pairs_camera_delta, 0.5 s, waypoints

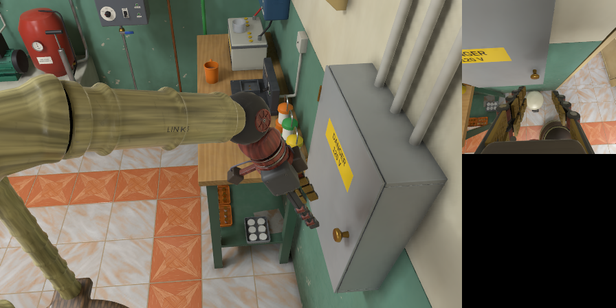R 158 110 738, 49 60 63, 5 70 -71, 52. Camera 2007, -2 -70 -71

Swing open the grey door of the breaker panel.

position x=+63 y=+57 z=+78 rotation rx=+0.7 ry=+4.2 rz=-4.8
